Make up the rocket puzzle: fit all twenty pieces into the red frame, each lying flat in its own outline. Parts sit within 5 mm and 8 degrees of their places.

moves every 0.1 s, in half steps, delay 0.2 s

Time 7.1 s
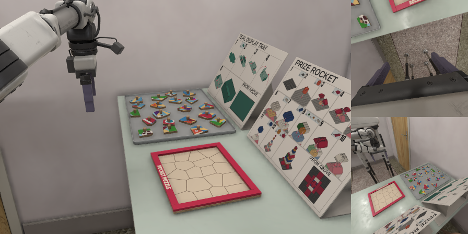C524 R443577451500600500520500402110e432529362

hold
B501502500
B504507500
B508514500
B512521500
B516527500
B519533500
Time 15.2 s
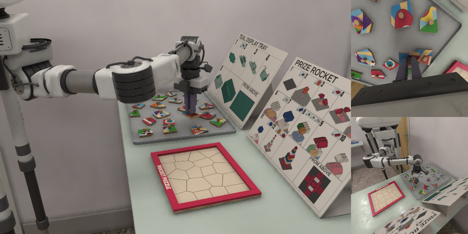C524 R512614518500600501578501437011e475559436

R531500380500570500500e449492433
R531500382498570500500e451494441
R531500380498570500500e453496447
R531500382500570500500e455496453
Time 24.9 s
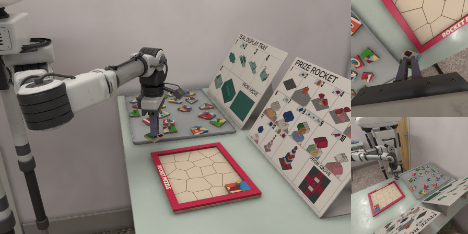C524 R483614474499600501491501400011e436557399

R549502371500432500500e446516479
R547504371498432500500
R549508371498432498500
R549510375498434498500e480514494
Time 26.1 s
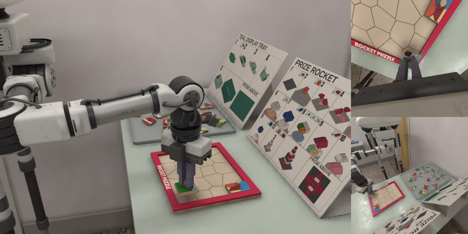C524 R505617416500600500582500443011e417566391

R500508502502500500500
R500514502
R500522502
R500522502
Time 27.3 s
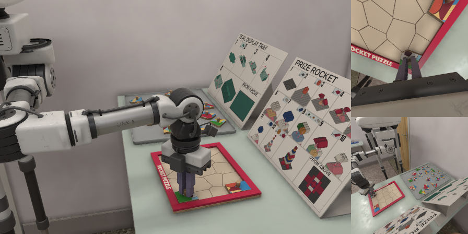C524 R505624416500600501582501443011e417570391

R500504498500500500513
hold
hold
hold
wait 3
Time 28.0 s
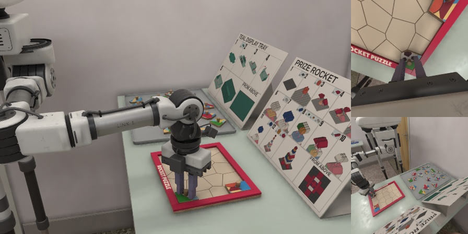C524 R505625415500600501582501443024e417570391

hold
R500480500
R498462504
R494454516
R490462532
R483472556e500480500
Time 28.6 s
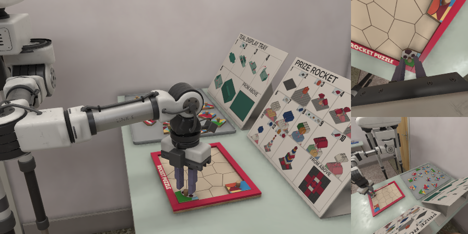C524 R504620416500600501582501443024e417569391

R477482580e506480502
R471488604e514484504
R465494620e522494506
R463496628e534494510
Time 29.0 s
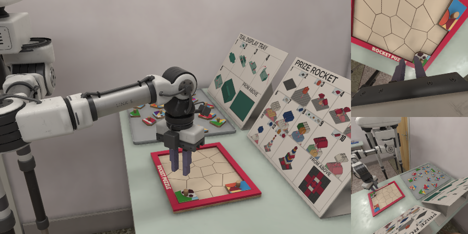C524 R501615428500600501582500443024e417565392

R461500630e542498512
R461500630e554498519
R461500630e564496525
R463500628e572492531
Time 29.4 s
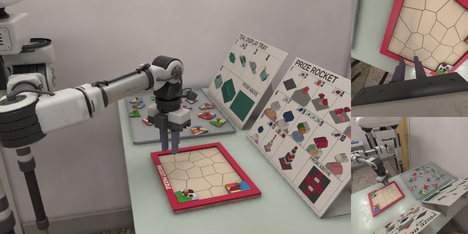C524 R493614453500600500582500443024e424563393

R463500628e580484541
R463502630e585486547
R461502630e593488561
R463498630e595486569
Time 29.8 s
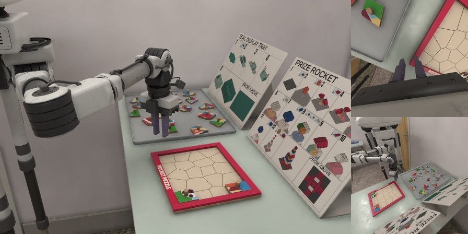C524 R485614479500600500582500443024e438561399

R461500628e597488585
R461500628502498500500e593488593
R461500628e589486605
R463500628
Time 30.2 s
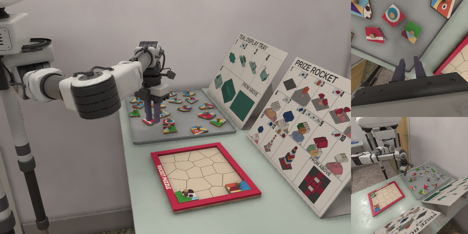C524 R478614505500600500582500443024e457558413

R463500630500500500500
R461502630
R461504628e554490637
R461508628e542494636
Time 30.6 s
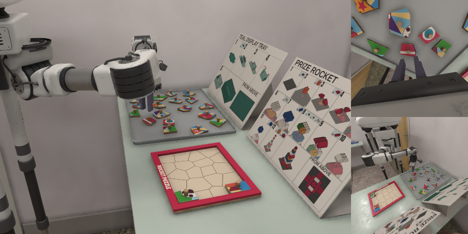C524 R470614530500600500583500444024e475556436

R463512626e530496636
R465514614e519502626
R471516596
R479512570
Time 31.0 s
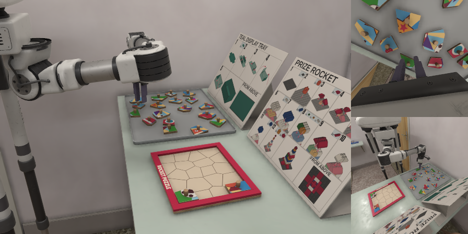C524 R462616555499600500583500444024e484555464

R487510548
R494506524
hold
R500500502
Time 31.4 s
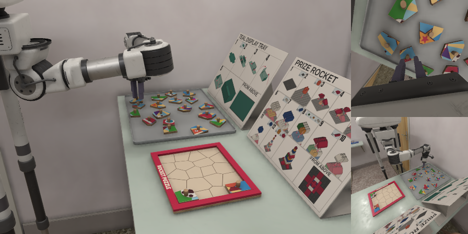C524 R459618569500600500583500444024e486556481

hold
hold
R500510500
R500522500502498500500
R500528500
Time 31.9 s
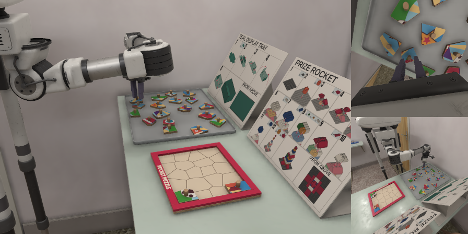C524 R458618569500600500583500444024e486556482

R500526500
R500520500
R500514500e500502502
R500508500e498496506
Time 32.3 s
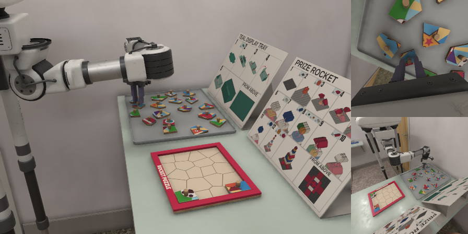C524 R458624569500600501583501444024e486559482

hold
hold
R500498500500500500476
hold
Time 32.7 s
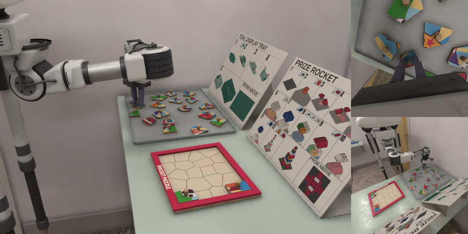C524 R458625569500600501583501444024e486559483

hold
hold
hold
hold
hold
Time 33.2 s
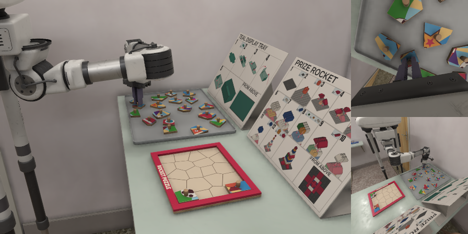C524 R458625569500600501583501444011e486559483

hold
R500480500
R502460498
R506450486500502500500
R514458468500506500500
R525470444500510500500e497480438
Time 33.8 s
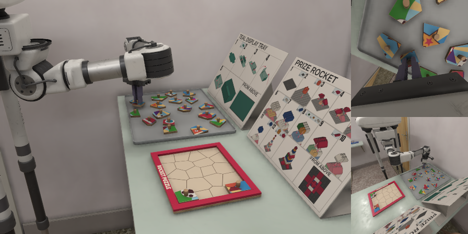C524 R459621569500600501583501444011e486558482

R535480422500514500500e493484414
R547488401500516500500e485490390
R553494387498520500500e477498374
R555496379498522500500e467504368
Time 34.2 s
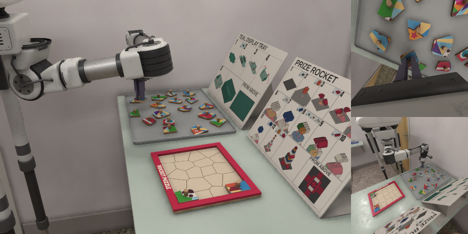C524 R463615559500600501580501439011e485554471

R555498377498522500500e457506370
R555500377500520500500e447508375
R557502377500520500500e437504379
R557500377500522500500e431504389
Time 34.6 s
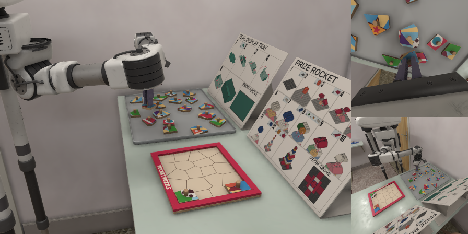C524 R474614536500600501570501429011e478554445

R555500377498522500500e429504401
R555500377498522500500e427506411
R555500377498520500500e427508421
R557500377500520500500e427512429
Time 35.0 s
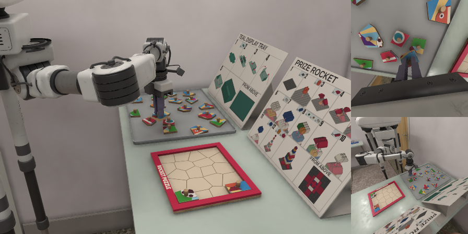C524 R485614511500600501559501419011e465556422

R557500377500522500500e433508443
R557500377498522500500e437508449
R555500377498522500500e442504459
R555500377498520500500e450504467
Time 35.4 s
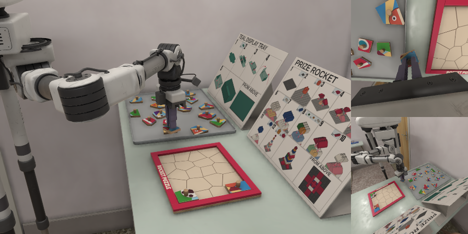C524 R496614487500600502547501411011e450558408

R555502377500522500500e456504474
R555502377500522500500e464502480
R555504377500522498500e474504486
R557506377498520498500e482508490
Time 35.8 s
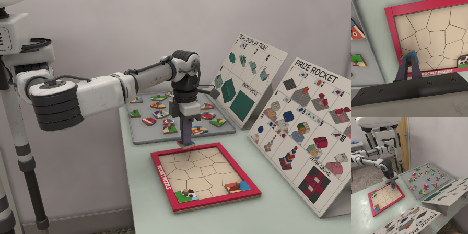C524 R507614462500600501533501406011e440559401

R555508381498520498500e494508496
R549510393498518500500e500504500
R543510408498516500500
R533510432498512500500
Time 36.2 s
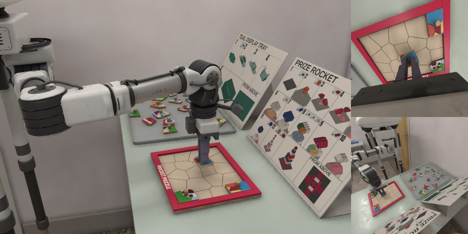C524 R518615437500600501519501402011e436560398

R523508454500508498500
R510504478500504498500
R504500492
hold
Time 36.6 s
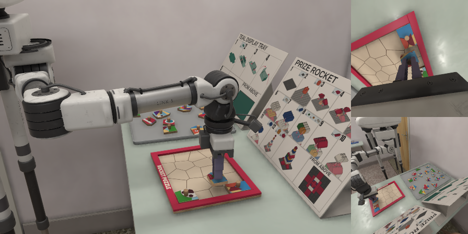C524 R525617422500600501510501401011e437562399

hold
hold
R500508500
R500516500
R500524500
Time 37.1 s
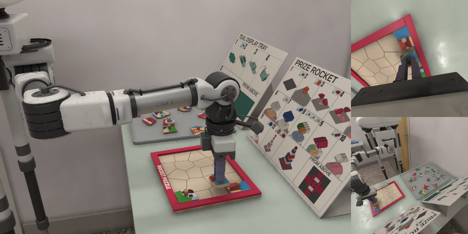C524 R525617421501600501509501400011e437562399

R500524500
R500522500
R500520500e500500500
R502516498e506498502
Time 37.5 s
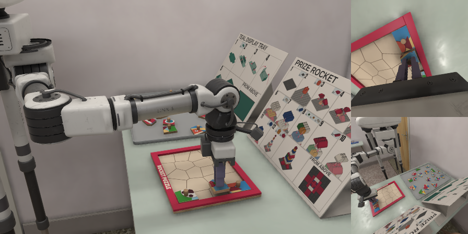C524 R525621421501600501509501400011e437564399

R504510498e506504502
R504504498e506504502
hold
hold
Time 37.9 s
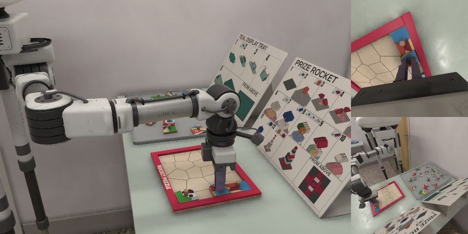C524 R526624421501600501509501400011e437565399

hold
R500502500500500500513
hold
hold
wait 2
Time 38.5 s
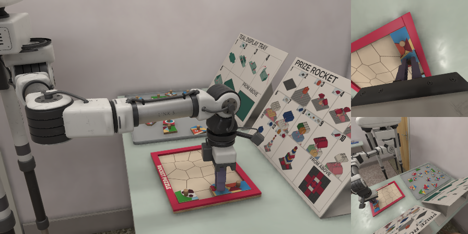C524 R526624421501600501509501400012e437565399

R500500500
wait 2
R500480500
R500462502
R498454514500498500500
R494462532500494500500
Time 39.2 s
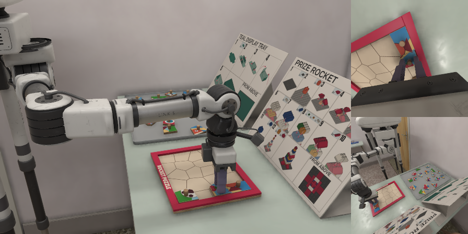C524 R526623421501600501509501400024e437565399

R489472558500488500500
R485482582500484500500e512482508
R481488606500480500500
R477494620500476502500
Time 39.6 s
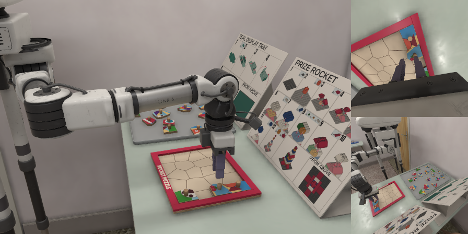C524 R525616427501600501513501401024e438562399

R477496630500474502500e534496520
R477500630500474500500e542496526
R475500630500474500500e548496533
R475502630502474500500e550498537
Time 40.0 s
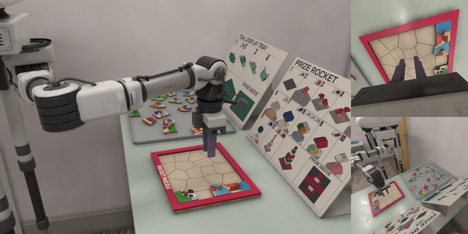C524 R521614450500600501529500404024e443560402

R477502630502476500500e556498545
R477500630500476500500e559500551
R475498630500474500500e563496561
R475500630500474500500e563494567
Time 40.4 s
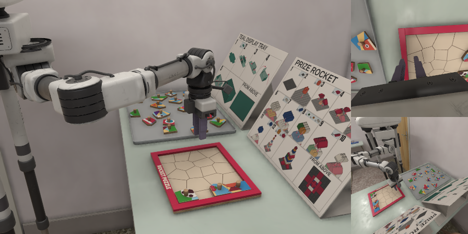C524 R516614476500600501545500411024e453559410

R477502628502474500500e563496575
R477500630502476500500
R475500630500474500500
R475500630500474500500e557500595
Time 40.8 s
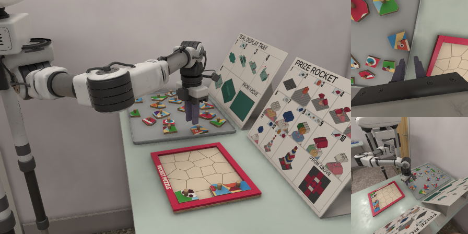C524 R511614501500600500560500420024e466558423

R477500630500474500500e551496599
R477500628502476500500e545500603
R475498630500476500500e539500606
R475500630500474500500e533498614
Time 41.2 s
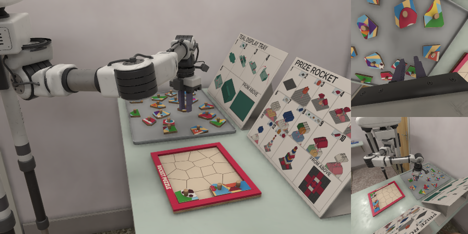C524 R506614527500600500573500432024e477558441

R475500630500474500500e527502620
R475500628502474500500e519506620
R475502628502476500500e511504622
R477504630502474500500e501500622
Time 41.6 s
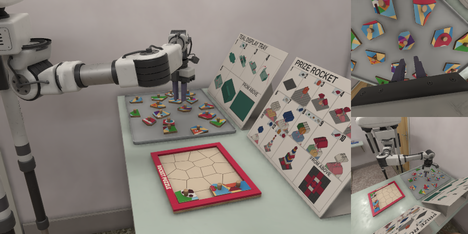C524 R501614553500600500584500446024e485558464

R477508630500474498500
R477512626500476498500
R477514614500478498500
R481516596502482500500e477510594
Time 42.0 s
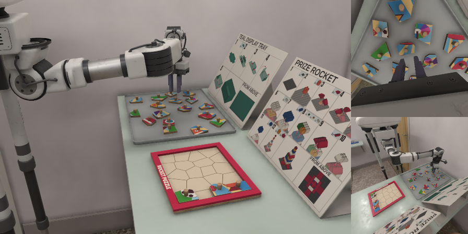C524 R496615579499600500592501462024e485559489

R487514572502486500500
R493510548502490500500
R496506524
hold
